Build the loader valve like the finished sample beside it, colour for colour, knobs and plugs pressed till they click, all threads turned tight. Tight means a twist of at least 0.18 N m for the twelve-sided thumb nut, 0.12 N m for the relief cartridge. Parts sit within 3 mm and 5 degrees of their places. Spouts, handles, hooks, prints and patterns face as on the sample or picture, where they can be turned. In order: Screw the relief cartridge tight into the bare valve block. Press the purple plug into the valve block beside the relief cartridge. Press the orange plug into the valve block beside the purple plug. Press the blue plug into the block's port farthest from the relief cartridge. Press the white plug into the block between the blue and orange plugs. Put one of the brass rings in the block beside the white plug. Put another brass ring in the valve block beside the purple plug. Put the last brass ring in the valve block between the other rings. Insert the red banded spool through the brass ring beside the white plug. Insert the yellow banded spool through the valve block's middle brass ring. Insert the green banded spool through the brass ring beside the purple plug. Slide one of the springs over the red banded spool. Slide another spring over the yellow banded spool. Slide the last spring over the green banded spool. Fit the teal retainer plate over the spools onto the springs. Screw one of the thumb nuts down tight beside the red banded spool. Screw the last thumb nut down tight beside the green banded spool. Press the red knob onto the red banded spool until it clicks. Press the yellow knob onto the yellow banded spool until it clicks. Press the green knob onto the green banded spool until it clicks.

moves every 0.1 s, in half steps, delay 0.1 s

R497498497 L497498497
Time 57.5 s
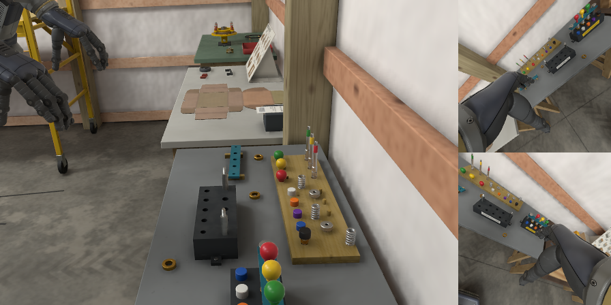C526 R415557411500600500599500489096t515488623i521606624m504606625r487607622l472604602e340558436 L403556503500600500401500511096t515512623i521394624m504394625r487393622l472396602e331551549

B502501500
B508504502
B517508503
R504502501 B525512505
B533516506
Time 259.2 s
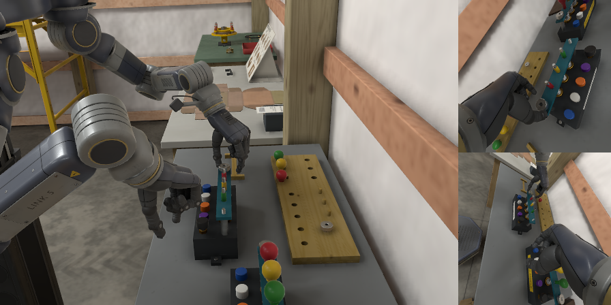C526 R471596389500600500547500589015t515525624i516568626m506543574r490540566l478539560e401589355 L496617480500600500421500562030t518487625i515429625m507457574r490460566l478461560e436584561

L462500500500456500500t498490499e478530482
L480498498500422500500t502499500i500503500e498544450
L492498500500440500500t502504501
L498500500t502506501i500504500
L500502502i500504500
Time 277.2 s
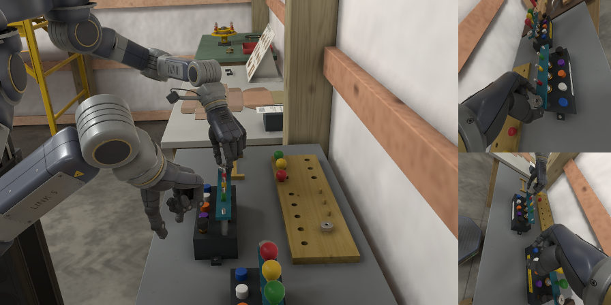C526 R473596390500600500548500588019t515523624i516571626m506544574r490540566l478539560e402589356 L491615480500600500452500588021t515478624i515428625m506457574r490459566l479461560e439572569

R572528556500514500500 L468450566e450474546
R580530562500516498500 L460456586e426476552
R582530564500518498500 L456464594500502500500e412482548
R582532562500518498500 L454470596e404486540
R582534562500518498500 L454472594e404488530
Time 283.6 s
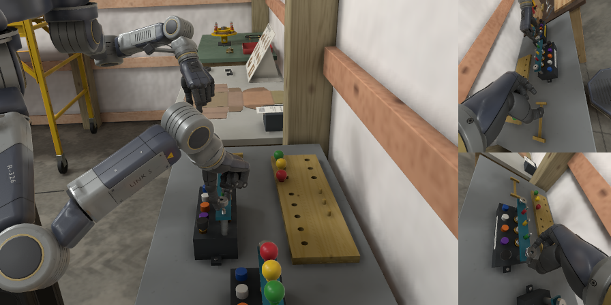C526 R491613433501600500550499586012t515528624i516564626m507545563r490543556l478541551e424593367 L471595524500600500453500588021t515478624i515428625m506457574r490459566l479461560e397563585

Rt501507499i500492498
hold
Rt501508498i501492498m500500501
Rr500500501
hold
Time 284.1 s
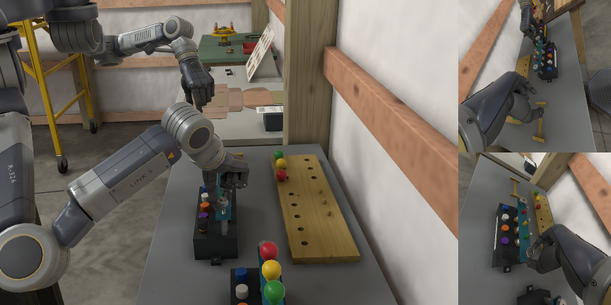C526 R491613433501600500550500586013t515527624i515565626m507545563r490543556l478541551e424593367 L471595524500600500453500588021t515478624i515428625m506457574r490459566l479461560e397563585

hold
hold
R500502498
R504506498
R502510498
R500510498
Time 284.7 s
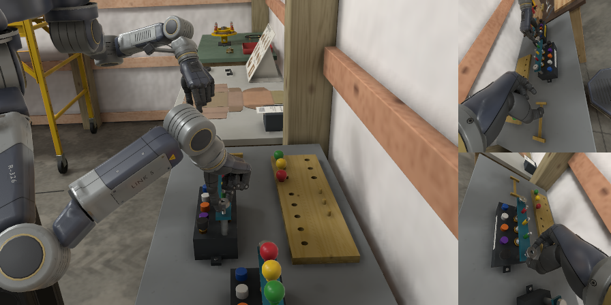C526 R492614433501600500550500586013t515527624i515565626m507545563r490543557l478541551e424594367 L471595524500600500453500588021t515478624i515428625m506457574r490459566l479461560e397563585

R498510498
R498510500
hold
hold
Rt501510498i502490498
Rt501512497i502489497r500500499
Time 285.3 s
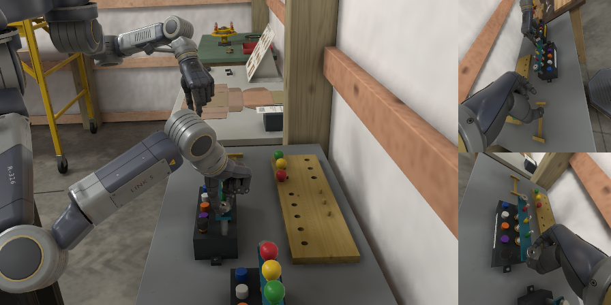C526 R492616433501600500550499586013t515527624i515565625m507545563r490543557l478541551e423595367 L471595524500600500453500588021t515478624i515428625m506457574r490459566l479461560e397563585

R498502500500506500500t501516496i502484495
R496502500500544500500t502526491i504475490r500500501
R496502500500578500500t502525492i504477491r500500501
R496500500500560500500t501508498i501492498r499500500
R494500498t502499500i500502500r500500499
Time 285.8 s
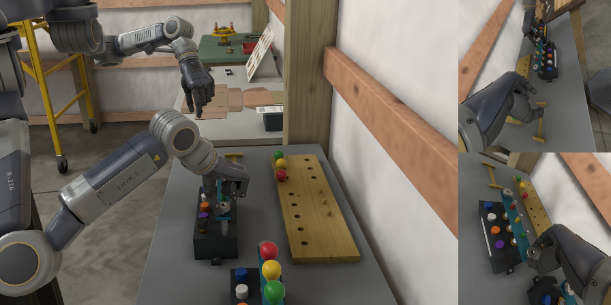C526 R492616432501600500577499563012t513528624i515564625m507545563r490542557l478541551e419599372 L471595524500600500453500588021t515478624i515428625m506457574r490459566l479461560e397563585

R492500496t502497500i500503500
R490500494t502496500i500503500
R486500492t501495500i500503500e490500496
R486500490t500493500i500508500m500499505r500498503l500499501 L496498498
R488500480i501507499m500498507r500498506l501498505
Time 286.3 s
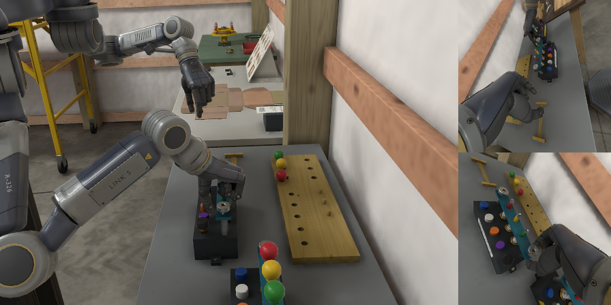C526 R490616431501600500580500560022t515522624i514573626m507545564r490542556l478541551e416601373 L471596524500600500453500588021t515478624i515428625m506457574r490459566l479461560e397563585

R490500470m500499507r500500505l500499504
R488500466m500500505r500500503l500499503
R482500470i500495500m500500504r500500502l500500502
R472500482i501492500r500500502
R464498496i502490500r500500502l501500502
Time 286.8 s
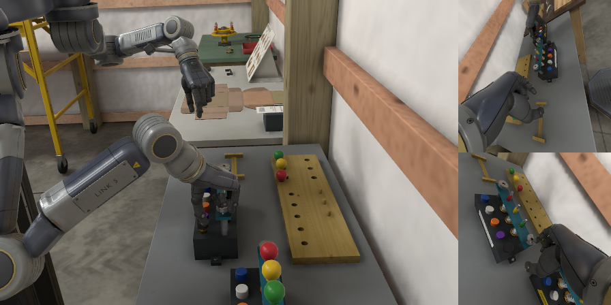C526 R488616424501600500580500560030t515518624i514583625m507543574r490541563l478539557e410602372 L471595524500600500453500588021t515478624i515428625m506457574r490459566l479461560e397563585

R466498514i502491500r500500502
R472500532i503494500l500500502
R488500538i502499501r500499501
R504502536i501503501r500499501l500500501
R520502526i500505501
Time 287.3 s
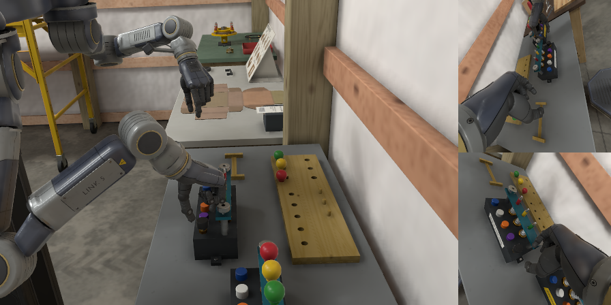C526 R481616428501600500580499560023t515518624i516569624m507543574r490541565l478539559e405604376 L471595524500600500453500588021t515478624i515428625m506457574r490459566l479461560e397563585

R526502514i499507501
R528500498i498508501
R528498482i498508501
R520500470i498504500
R508500466i498499499
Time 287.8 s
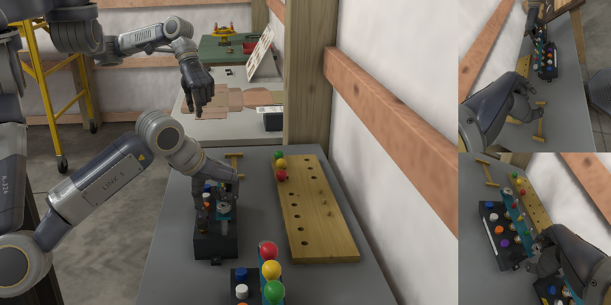C526 R488616431500600500579500561029t515518624i516581626m507543574r490540566l478539559e413602375 L471596524500600500453500588021t515478624i515428625m506457574r490459566l479461560e397563585

R494500466i498496499e482498490
R484500470i499493499
R472498480i501491500
R464498494i502490500
R466498514i502491500
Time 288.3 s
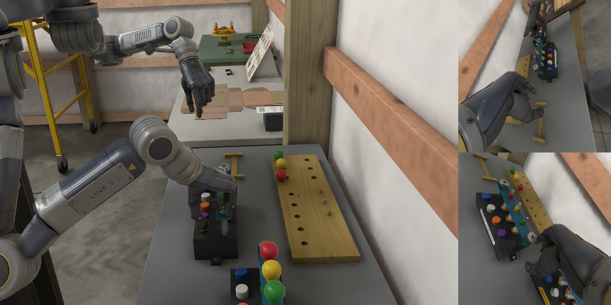C526 R486617423501600500580500560028t515518624i513579625m507543574r490540566l478539559e408602373 L471595524500600500453500588021t515478624i515428625m506457574r490459566l479461560e397563585

R474500530i502495500
R490500536
R504500536i501503501
R518502528i500506501
R526502516i499509501
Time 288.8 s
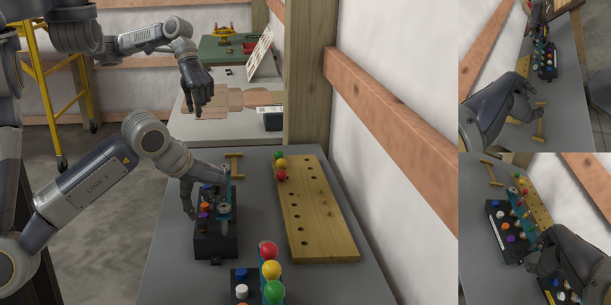C526 R482616430500600500580500560022t515518624i516567625m507543574r490540566l478539559e407604377 L471595524500600500453500588021t515478624i515428625m506457574r490459566l479461560e397563585

R528500498i499510500
R528498480i498510500
R520500470i498505500
R508500466
R494498466i499496500
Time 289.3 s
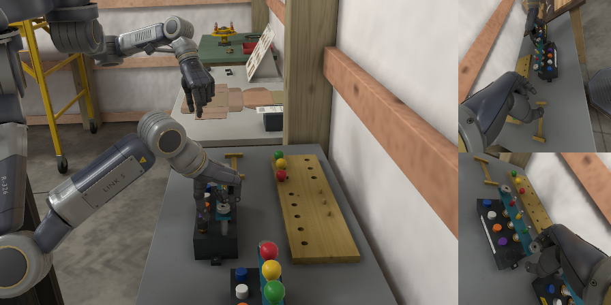C526 R489617429500600500579500561030t515518624i515583625m507543574r490540566l478539559e413602374 L471596524500600500453500588021t515478624i515428625m506457574r490459566l479461560e397563585

R484498470i499494500
R472500482i500492500
R464500496i501491500e468508510
R466498514i502491500e478506510
R474498530
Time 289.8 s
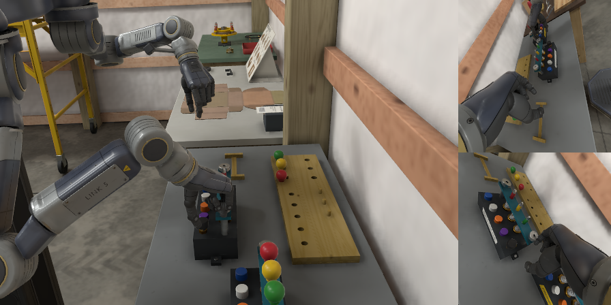C526 R484617424501600500580500560027t515518624i514576625m507543574r490540566l478539559e405604375 L471595523500600500453500588021t515478624i515428625m506457574r490459566l479461560e397563585

R490500536i502499500
R504502536i501502500
R518502528i500505500
R526500516i499508501
R530500498i499509501
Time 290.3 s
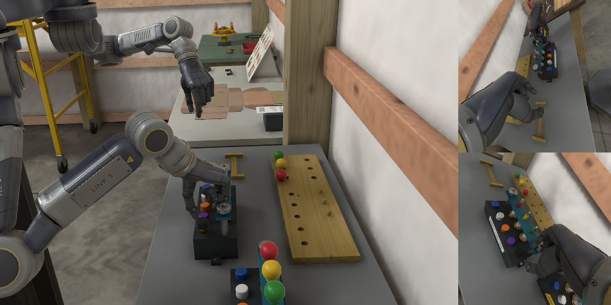C526 R484617432500600500579500561023t515518624i516569624m507543574r490540566l478539559e408604377 L471595524500600500453500588021t515478624i515428625m506457574r490459566l479461560e397563585

R528500480t500504500i499504501
R520500462t500507500i499492499
R514500460t501519496i501475495m500500497r500501498l500500498
R528500494t503529491i504460488r500500497l501500497
R538498538t503529489i506459485m500500497r500500497
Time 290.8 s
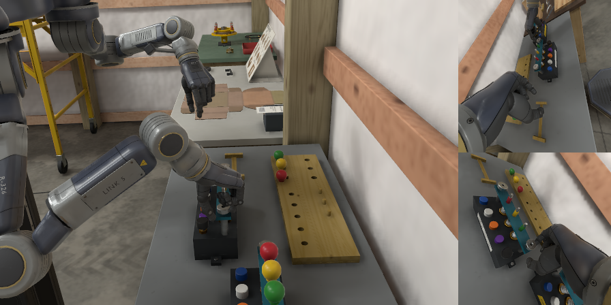C526 R491617427501600500580500560010t516532622i515569625m507543572r490540565l478539558e412602374 L471596524500600500453500588021t515478624i515428625m506457574r490459566l479461560e397563585

R518496552t499484504i499511502m499500502r500500502l500500502
R488494548t501477506i497523505r500500502l500500502
R478498542t504473506i497521505m500500502r500500502
R478500540t511481503i499505501m500501501l500500501
R466502502t514495501e474510502
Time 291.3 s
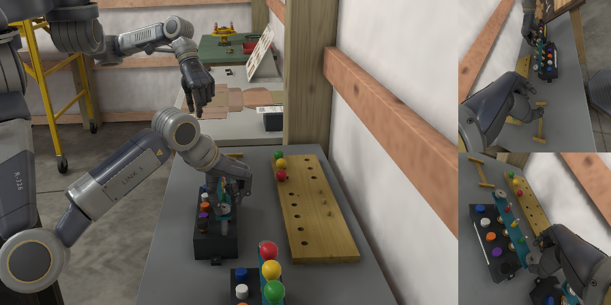C526 R493617436500600499580500560031t509513625i515574626m506543573r490540565l479539559e420600375 L471595523500600500453500588021t515478624i515428625m506457574r490459566l479461560e397563585

R454502462t507502501e436516498
R466500462t500508500
R486498484t497509500
Rt496507499i500496499
Ri500494499
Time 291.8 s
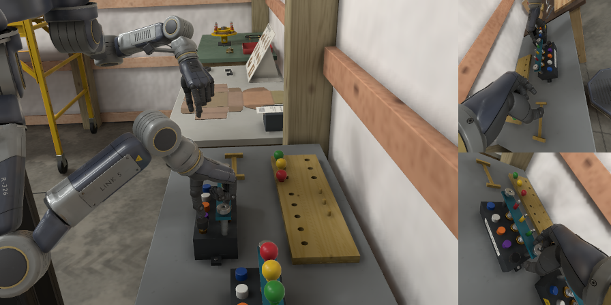C526 R487617433501600500580499561026t517519625i515577626m506544574r490540566l479539560e411603376 L471595524500600500453500588021t515478624i515428625m506457574r490459566l479461560e397563585

R500500494i500493499
R508498484i500493499
R516498474i500492499
R514500462i499491499
R510500464i499488499
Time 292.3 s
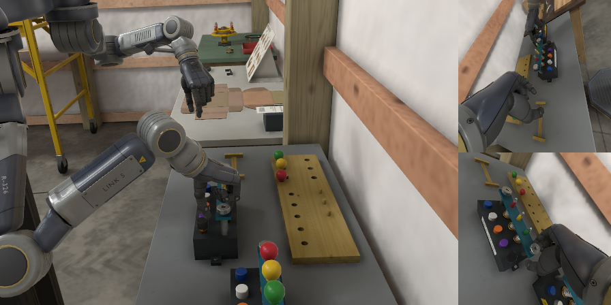C526 R489617430501600500579499561025t515522624i515579626m506544574r490540566l479539560e412602375 L471596524500600500453500588021t515478624i515428625m506457574r490459566l479461560e397563585

R524500500i501485498
R538498540i501487498
R522498548i501494499
R496498536i500503501
R486498534i500506501
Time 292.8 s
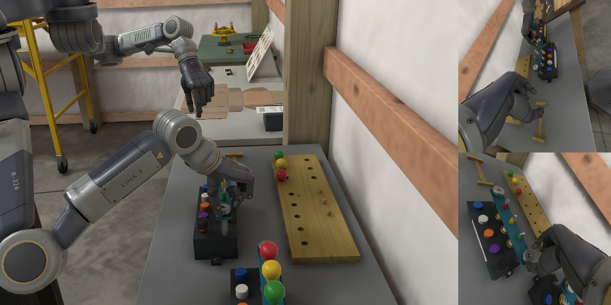C526 R495617434500600499580500560022t512517625i515565624m506544574r490540566l479539560e420600374 L471595524500600500453500588021t515478624i515428625m506457574r490459566l479461560e397563585

R486498532t505507500i500506501
R472500496t505510499
R458500458t503510499e436516500
R474498452t500503500e454506492
R502498464t499499500
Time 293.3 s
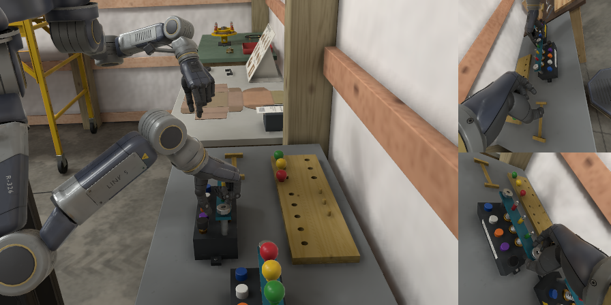C526 R488617433501600500580499560020t517524624i516574626m506544574r490540566l479539560e414603376 L471596524500600500453500588021t515478624i515428625m506457574r490459566l479461560e397563585

R512500462i499495499
R508500466t499498500i499492499
R524500502i500490499
R540500540i501490499
R522498546i500496500
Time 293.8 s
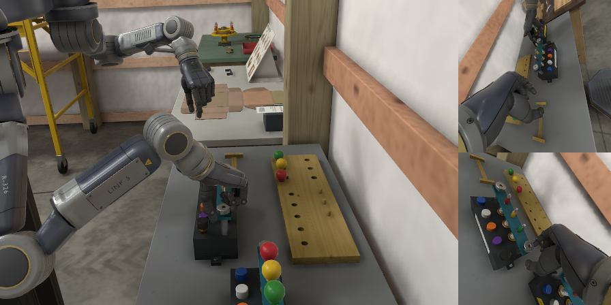C526 R493617430500600500580500560021t515522624i515572625m506544574r490540566l479539560e414601374 L471595523500600500453500588021t515478624i515428625m506457574r490459566l479461560e397563585

R494498536i500501500
R484498534
R486498532t505507500i500502500
R470500500t508511500
R456500462t507513499e436516500
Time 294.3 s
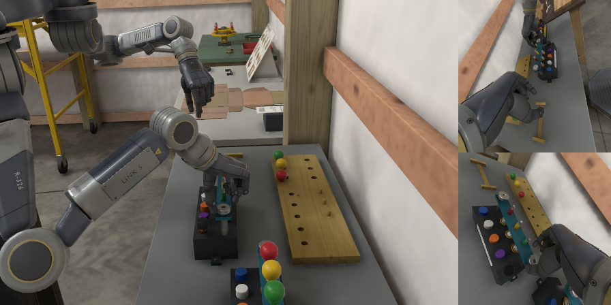C526 R492617437500600500579500561027t513515625i515572625m506544574r490540566l479539560e421600375 L471595523500600500453500588021t515478624i515428625m506457574r490459566l479461560e397563585

R474498454t502505499e454508492
R502498464t499499500e490496488
R510500462t498497500
R510500462i499493499
R528500494i499489499
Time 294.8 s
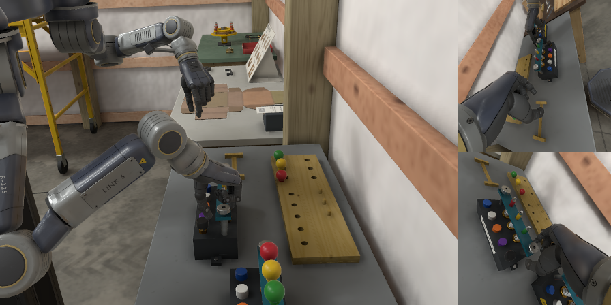C526 R489617430501600500579499561024t516523624i516580626m506544574r490540566l479539560e412602374 L471595524500600500453500588021t515478624i515428625m506457574r490459566l479461560e397563585

R540500536i500488499
R522498546i500496500
R494498536i500501500
R486498534
R488498532t505507500i500502500
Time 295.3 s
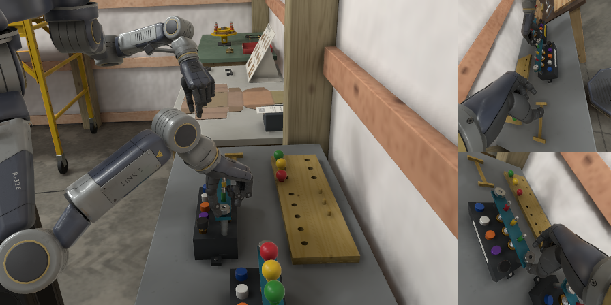C526 R494617435500600499580500560027t510515624i515571625m506544574r490540566l479539560e420600374 L471595523500600500453500588021t515478624i515428625m506457574r490459566l479461560e397563585

R488498502t508510500
R482498472502494500500t511514500e472502486
R488498470500456500500t507512499e494480462
R494500484500422500500t502502500i500497500
R500500494502442500500t498496500i500496500
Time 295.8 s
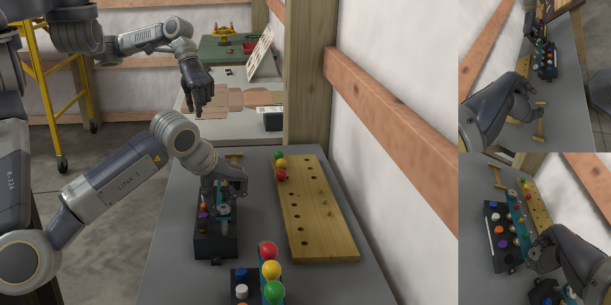C526 R491617433500600499564500576017t518525624i515572625m506544574r490540566l479539560e419599372 L471595524500600500453500588021t515478624i515428625m506457574r490459566l479461560e397563585

R500500496502478500500t497495500i500496500
Rt497496500i499496500
Ri500496500
Rt499500500i500499500
Rt500510499i501491498m500500499l500500499
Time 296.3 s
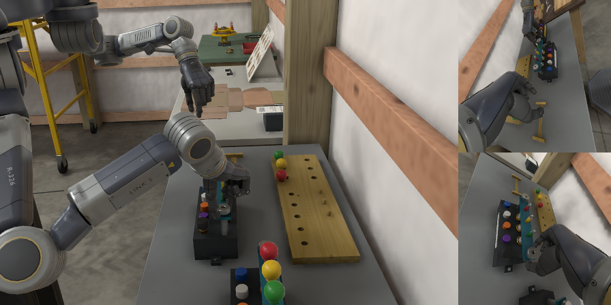C526 R491617433500600500550500587021t515520624i515568626m506544574r490540566l479539560e422595368 L471595524500600500453500588021t515478624i515428625m506457574r490459566l479461560e397563585

Rt502523495i503479493m500500497r500500498l500500497
R498500500500508500500t504533488i506468486m500500497r500500497l501500497
R496500498500546500500t503532487i506466484m500500497
R496500498500584500500t503533486i507465483m500500497r500500497l501501498
R496498498500602500500m500500497r500500497l501501498
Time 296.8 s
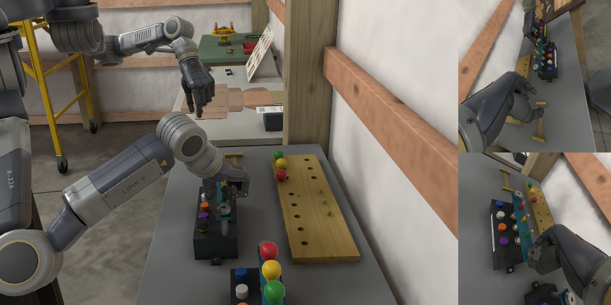C526 R491617433500600500568500573011t513529623i516565625m506544570r491540563l479539556e420598370 L471595524500600500453500588021t515478624i515428625m506457574r490459566l479461560e397563585

R498498498498600500500t509532487m500500497l500500498
R500498496498564498500t513531487m500500497r500500497l500500498
R498498492500524498500
Rt518533486i505468484m500500497r499501497l500501498
R498498492498502500500
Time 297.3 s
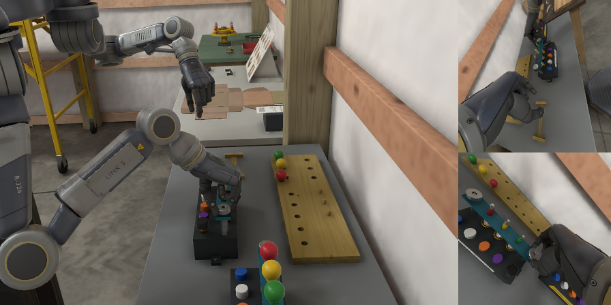C526 R491617433501600501597499525009t505529622i517563625m506544566r491540559l479540553e414606382 L471596524500600500453500588021t515478624i515428625m506457574r490459566l479461560e397563585

hold
Rt518533485m500501499r500501499l500501499
Rt514526491i503475489
Rt505509498i501491497m501500500
R496496494t499499500i500501500m500499501r500499501l500499501
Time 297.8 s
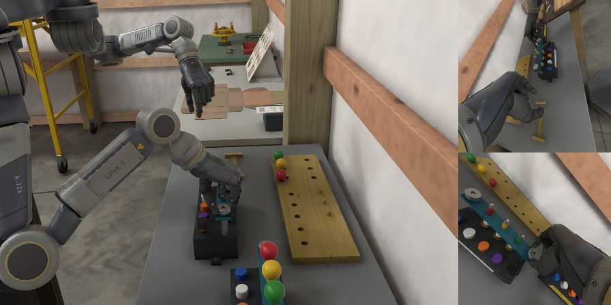C526 R492617433501600500597499524010t507529623i517563625m506545563r490541557l478542551e414605382 L471595524500600500453500588021t515478624i515428625m506457574r490459566l479461560e397563585

Rt500498500i500502500
Rt500496500i499502500
Rt500496500i500502500
Rt504494501i499505500m500500504r500500502l501499502
Rt506496501i498506500m500500506r500501505l501498503
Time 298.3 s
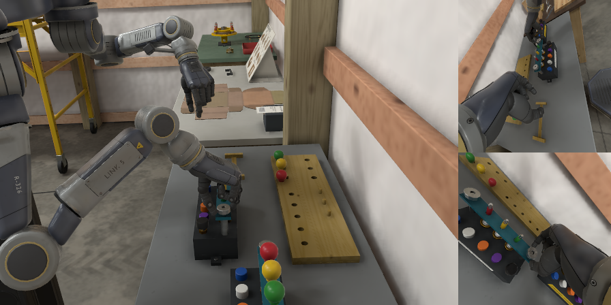C526 R491617433501600500597499524017t507524623i517569625m506544564r490540558l478541552e414605382 L471595524500600500453500588021t515478624i515428625m506457574r490459566l479461560e397563585

Rt506498501i498504500m500500506r500500504l501499505
Rt504500501i499500500m500500506r500499503
Rr500499503l500500503
R498500500
Rt501500500m500500501r500500502l500500502
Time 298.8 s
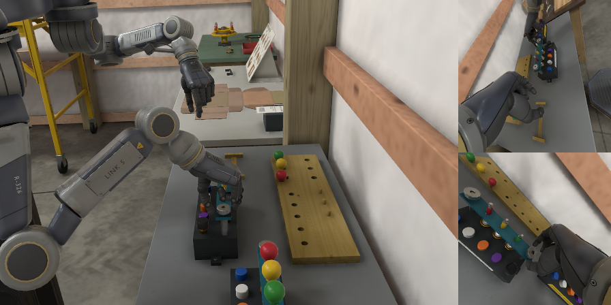C526 R491617433501600500597499524021t514522624i515573625m506543573r490539564l479539558e414605382 L471595524500600500453500588021t515478624i515428625m506457574r490459566l479461560e397563585

hold
Rr500501501
hold
R498500498
R498488496500498500500 L508504496t500503500i500498500
R496466494500492500500e528482476 L526512490
R488452478500484500500 L548520482i500498500
R478452454500472500500 L566528476
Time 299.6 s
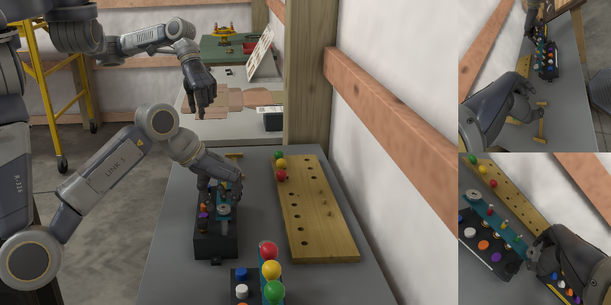C526 R491614432501600499596499526021t515522624i515572625m506543574r490540566l479539560e417604380 L474597523500600500453500588024t515480624i515427625m506457574r490459566l479461560e400564585

R470460436500464500500 L578536472500498498500
R466468430500462502500 L582538470e580506484
R464472428502462502500 L582536470500498498500
R464474426502462500500 L584536472
R466478428500462500500 L584538472500498498500
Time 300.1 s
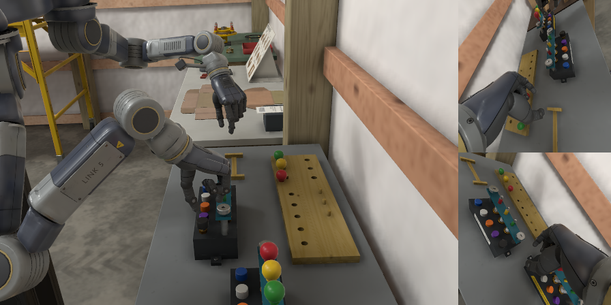C526 R484603416500600500584500555021t515522624i515572625m506543574r490540566l479539560e411600370 L495606516500600500452500588025t515481624i515426625m506457574r490459566l479461560e421566581

R466480428500462502500 L584538474e576504462
R464478428500462502500 L584540474500498498500e574500458
R464478428500462502500 L584540474
R468480436500464500500e486466460 L578544474500498498500
R474484448500472500500e484460456 L570548478
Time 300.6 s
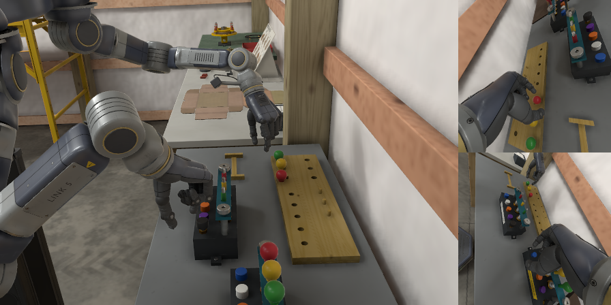C526 R475597397500600500559500581021t515522624i515572625m506543574r490540566l479539560e404594361 L518618509500600500451500587025t515481624i515426625m506457574r490459566l479461560e441568570

R482490466500482502500e488466466 L550546484500498498500
Re496482484 L526540492
R496498500 L508528500
hold
L498500502
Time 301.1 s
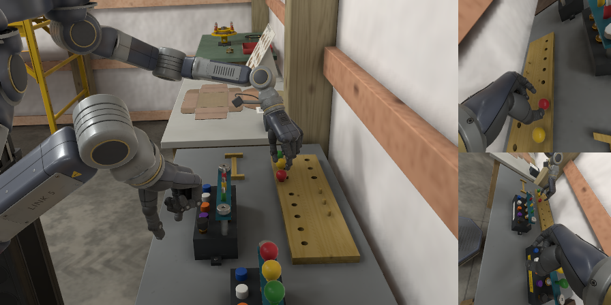C526 R471595389500600500547500588021t515522624i515572625m506543574r490540566l479539560e400588355 L530629505500600500450500587025t515481624i515426625m506457574r490459566l479461560e450571561

hold
hold
hold
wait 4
L498498504
hold
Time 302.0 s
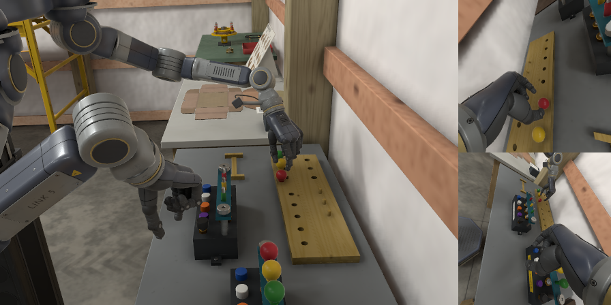C526 R471595389500600500547500588021t515522624i515572625m506543574r490540566l479539560e400588355 L530629505500600500450500587025t515481624i515426625m506457574r490459566l479461560e449571561

hold
hold
L498512500
L498526502
L498530502
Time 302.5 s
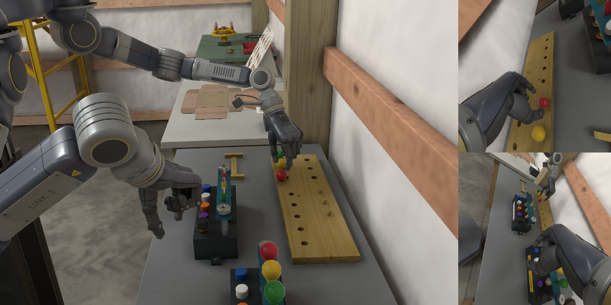C526 R471595389500600500547500588021t515522624i515572625m506543574r490540566l479539560e400588355 L530630505500600500450500587025t515481624i515426625m506457574r490459566l479461560e449571560

L500528500t500496500i500504500
L498520500t500495500
L498512500i500504500
L498504502t500496500i500504500
Lt500497500i500504500
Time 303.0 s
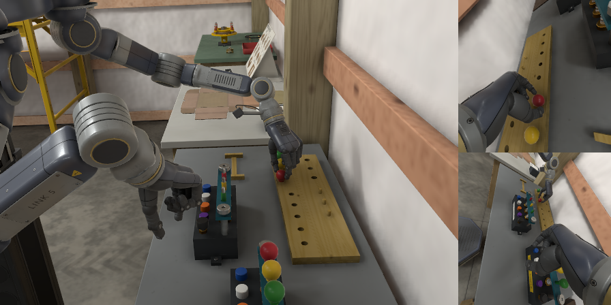C526 R471595389500600500547500588021t515522624i515572625m506543574r490540566l479539560e400588355 L531637505500600500450500587019t515477624i515429625m506457574r490459566l479461560e449575558

Lt500497500i500504500
Lt500496500i500505500
Lt500497499
Lt501487496i502514496m500500498r500500498l500500498
Lt502477493i504523492m500500497r500500497
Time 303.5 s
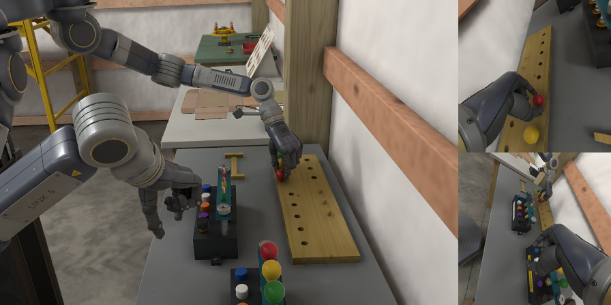C526 R471595389500600500547500588021t515522624i515572625m506543574r490540566l479539560e400588355 L530637506500600500450500587014t516474624i515433626m506457574r490459566l479461559e449575558

Lt502474491i504525490m500500497l501500497
Lt502473491i504525490m500500497r500500497
Lm500500497l501499498
L498494500i503525490m500500497r499500497l500500498
L498478500m500500497l500500498
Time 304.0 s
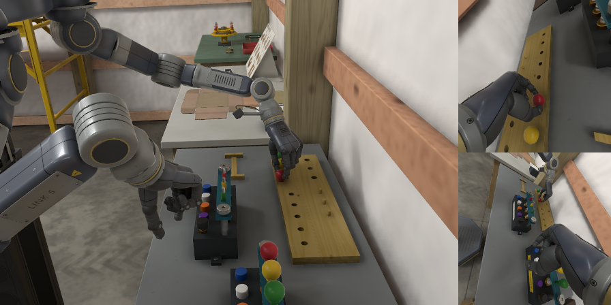C526 R471595389500600500547500588021t515522624i515572625m506543574r490540566l479539560e400588355 L530637506500600500450500587012t514473624i519435625m507457569r491459561l479460556e449575558

L494458498t505474491m500500497r500500497l500500498e504478514
L480444484
L464438466m500500497r500499498l500499498
L450440454
L440444446
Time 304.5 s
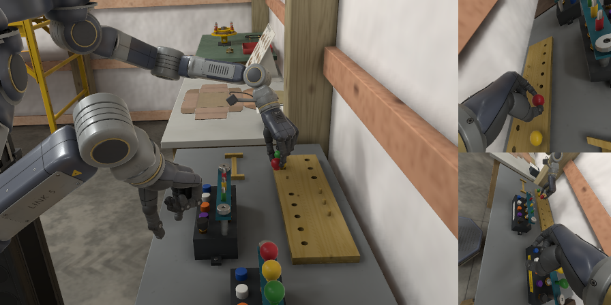C526 R471595389500600500547500588021t515522624i515572625m506543574r490540566l479539560e400588355 L526624500501600500450501587012t517473624i515435625m507456564r490459558l479460552e448570563

L436448442t501473491m500499499r500499499l500499499e498478516
L436450440500500502500
L436452440
L436452440r499499499
L436452440
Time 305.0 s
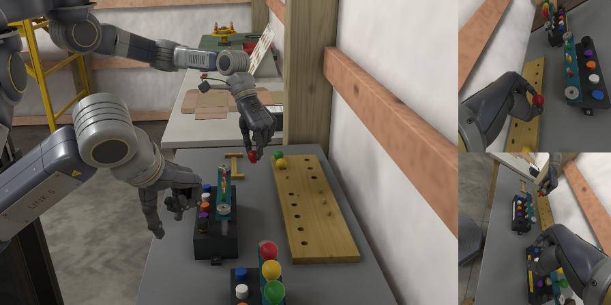C526 R471595389500600500547500588021t515522624i515572625m506543574r490540566l479539560e401588355 L509611484500600500450500587013t516473624i515435625m507456563r490458557l478459551e447565567

L434456438e520478492
L436464440
L442476446
L460500464
L480518484
